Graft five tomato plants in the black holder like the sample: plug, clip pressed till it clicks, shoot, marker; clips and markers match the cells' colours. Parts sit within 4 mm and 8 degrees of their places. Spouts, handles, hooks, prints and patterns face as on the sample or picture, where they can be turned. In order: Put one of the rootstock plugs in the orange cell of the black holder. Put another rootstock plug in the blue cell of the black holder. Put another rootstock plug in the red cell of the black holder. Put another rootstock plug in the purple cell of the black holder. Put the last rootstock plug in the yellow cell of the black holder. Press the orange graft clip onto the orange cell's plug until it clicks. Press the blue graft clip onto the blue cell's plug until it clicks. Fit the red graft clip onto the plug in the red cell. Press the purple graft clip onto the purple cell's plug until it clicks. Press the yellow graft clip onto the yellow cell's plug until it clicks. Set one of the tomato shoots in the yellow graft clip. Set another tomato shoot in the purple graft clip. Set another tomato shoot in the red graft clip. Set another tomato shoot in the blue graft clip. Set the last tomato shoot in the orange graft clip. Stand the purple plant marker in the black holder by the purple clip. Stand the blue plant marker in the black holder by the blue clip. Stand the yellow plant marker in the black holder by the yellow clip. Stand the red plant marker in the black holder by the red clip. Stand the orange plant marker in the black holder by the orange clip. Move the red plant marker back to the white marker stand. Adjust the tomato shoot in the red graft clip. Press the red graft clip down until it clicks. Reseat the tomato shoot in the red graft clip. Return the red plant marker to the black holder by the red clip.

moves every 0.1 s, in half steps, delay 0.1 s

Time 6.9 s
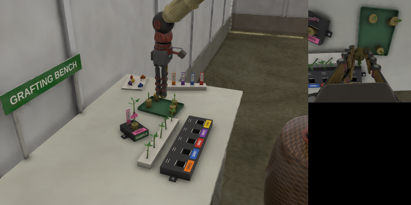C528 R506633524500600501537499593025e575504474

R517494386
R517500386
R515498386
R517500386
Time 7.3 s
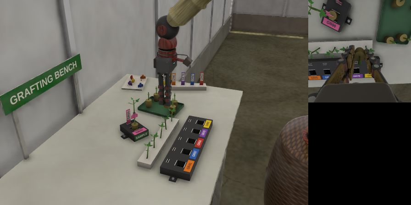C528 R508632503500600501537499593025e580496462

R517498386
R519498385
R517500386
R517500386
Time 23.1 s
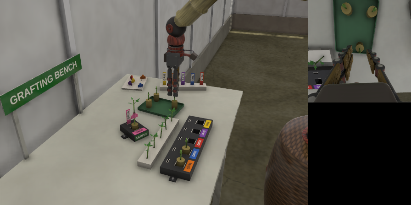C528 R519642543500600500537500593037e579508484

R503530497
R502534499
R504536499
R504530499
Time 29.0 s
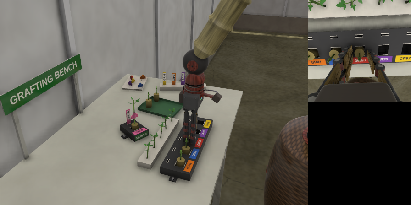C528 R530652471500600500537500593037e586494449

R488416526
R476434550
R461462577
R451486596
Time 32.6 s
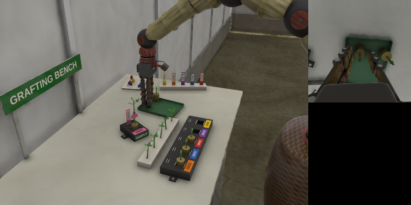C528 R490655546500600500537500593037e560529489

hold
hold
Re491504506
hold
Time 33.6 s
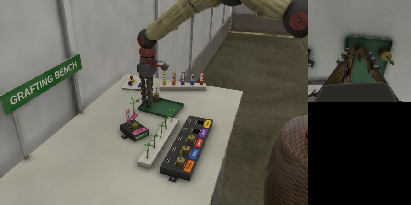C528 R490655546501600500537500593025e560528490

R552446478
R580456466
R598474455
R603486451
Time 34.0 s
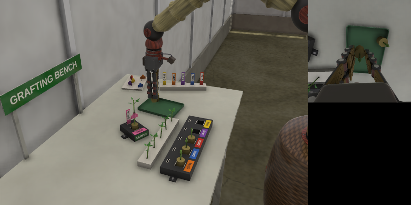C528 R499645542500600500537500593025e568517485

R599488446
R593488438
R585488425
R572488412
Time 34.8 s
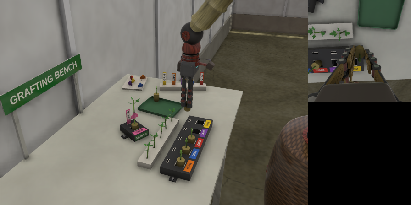C528 R530641514500600501537500593025e589495466

R518496400
R517510417
R512524437
R507532465
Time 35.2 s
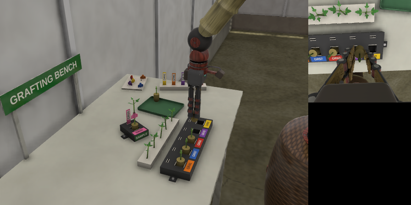C528 R536641491500600501537499593025e593490456

R503530487
R502516499
hold
hold
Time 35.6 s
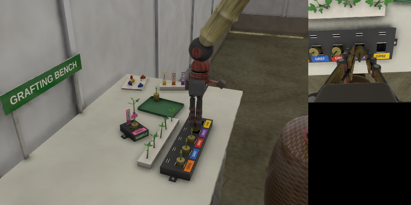C528 R536647486501600500537500593025e590493456

R504496499
R502498499
R502506501
R502514501
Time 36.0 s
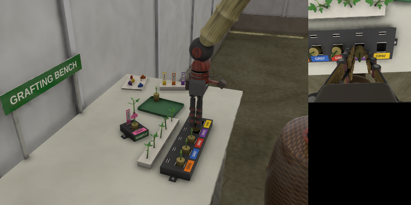C528 R536647486500600500537500593025e590493456

R504520501
R504524499
R504522499
R502518499501500502511
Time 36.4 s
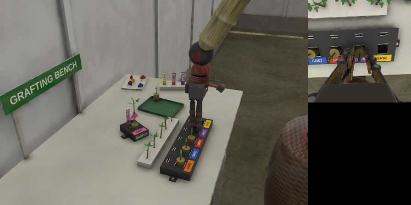C528 R536650486501600500537500593025e588495457

hold
hold
hold
R504500501
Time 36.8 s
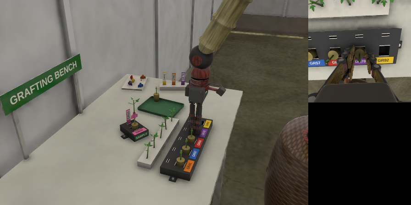C528 R536653486500600500537500593027e587496458

hold
hold
hold
hold
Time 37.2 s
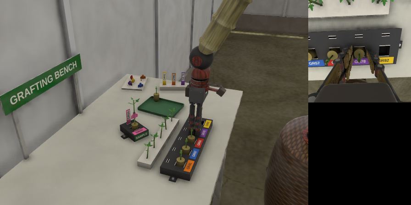C528 R536654486500600500537500593037e586496458

R502482499
R502464499
R502436499
R501418504
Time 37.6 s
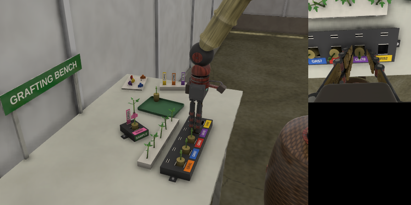C528 R536650486500600500537500593037e588494457

R492418523
R480436549
R463462578
R454484597
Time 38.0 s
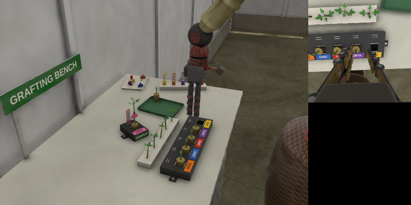C528 R533635493499600500537500593037e595489454

R450496605
R452496604
R453494602
R453494602
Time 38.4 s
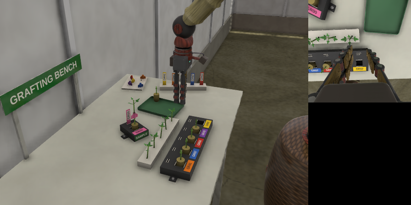C528 R522634514500600499537501593037e587495465

R453496604
R452496604
R452496604
R451496602
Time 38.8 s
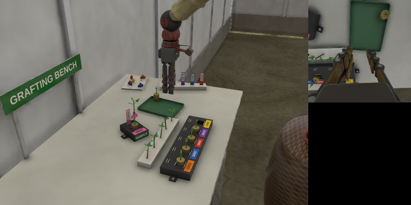C528 R513634533500600499537501593037e579504477

R452498600
R457502593
R465516578
R474528557
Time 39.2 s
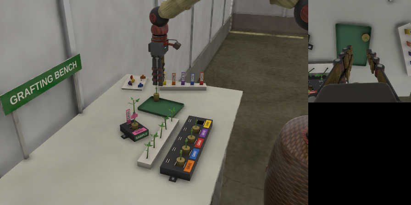C528 R501635556500600499537501593037e571516490

R486534531
R495530512
R502516499
R503504497
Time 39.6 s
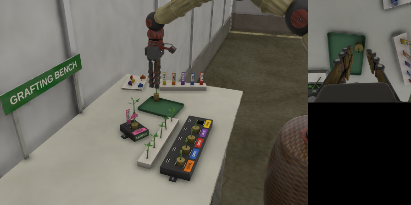C528 R498642562500600499537500593037e567525495

hold
hold
R501508498
R501518498
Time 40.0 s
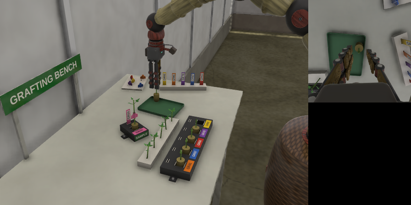C528 R498642562500600500537500593037e567526496

R503530497
R503534497
R503534497
R503530497
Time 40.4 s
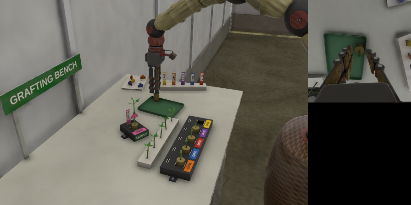C528 R498649561500600500537500593037e566528496

R503524497500500500500
R502518499
R502508499
hold
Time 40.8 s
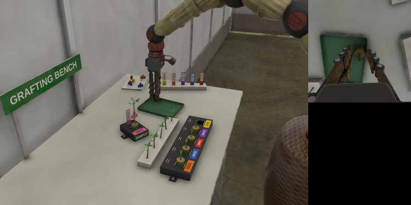C528 R498654561500600500537500593037e565531497

hold
R502496499500500500487
hold
hold
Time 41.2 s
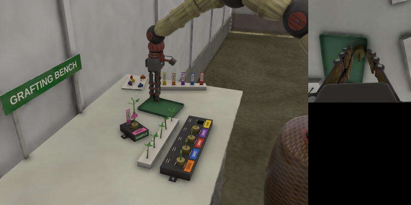C528 R499655561500600500537500593037e565532498

hold
hold
hold
hold
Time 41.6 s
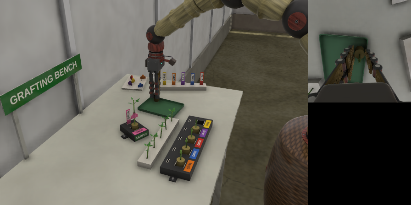C528 R498655561500600500537500593026e565532498

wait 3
R502482499
R505466495
R518450476
R538446450
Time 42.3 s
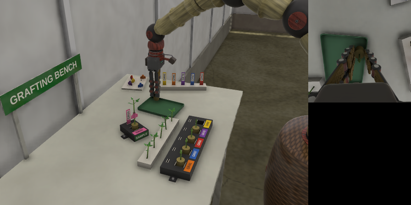C528 R498652561500600500537500593025e566530497

R557456427
R565472412
R570486405
R570488406
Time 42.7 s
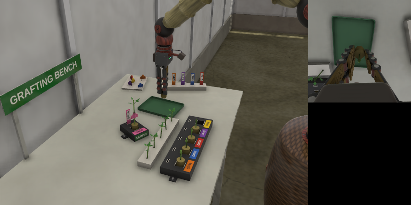C528 R509644548500600500537500593025e573515488

R570488406
R570486406
R572486406
R572488406
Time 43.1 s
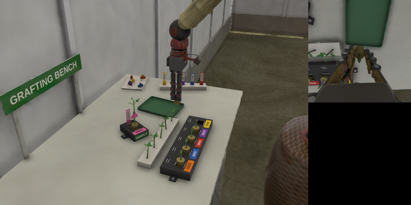C528 R523642529500600501537500593025e583502476

R569490409
R564494414
R555508427
R543522445
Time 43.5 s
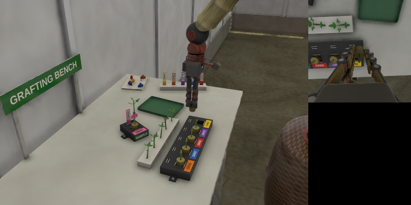C528 R537640510500600501537500593025e593493464

R525532470
R509530489
R504520499
hold
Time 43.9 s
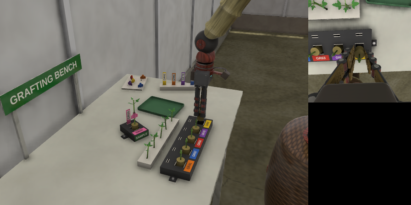C528 R542646502500600500537500593025e594494463

hold
hold
hold
R501504502
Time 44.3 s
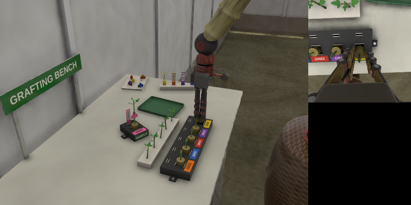C528 R543647502500600500537500593025e593494463

R501512502
R502520501
R502524501
R504522499
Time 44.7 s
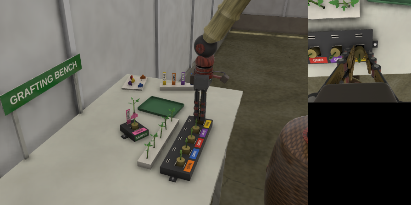C528 R542650502500600500537500593025e592495464

R502516499500500500512
R502506499
hold
hold
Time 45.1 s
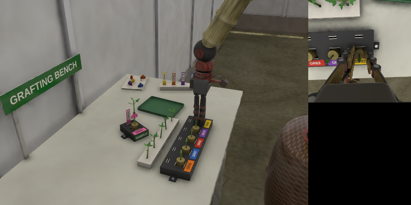C528 R542653502501600500537500593025e589497466

hold
hold
R502498501
Re488494509
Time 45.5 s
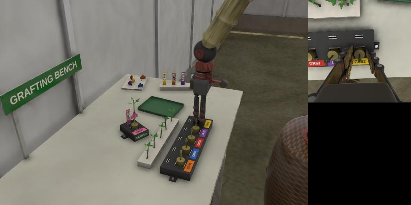C528 R542654502501600500537500593038e589498466

hold
hold
hold
R504484499
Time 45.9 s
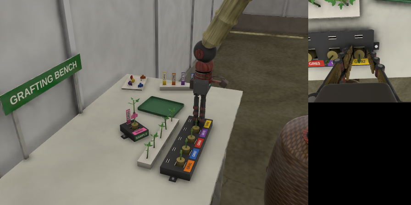C528 R542654502501600500537500593037e589497466

R504466499
R502438499
R502414499
R502396501
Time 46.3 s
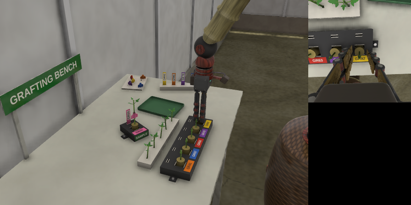C528 R543648502500600500537500593037e592494464

R504390501
R502392501
R500402500
R500428500
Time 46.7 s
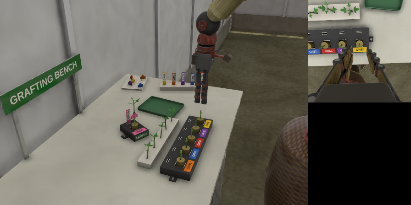C528 R543626502500600500537500593037e603485455

R502454501
R502478501
R502490501
hold
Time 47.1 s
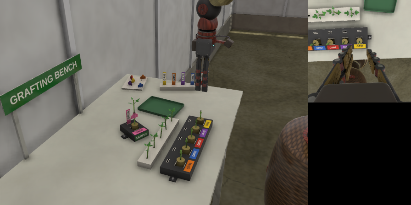C528 R542616502500600500537500593037e608482451

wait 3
R504498501
hold
hold
R504496499
hold
hold
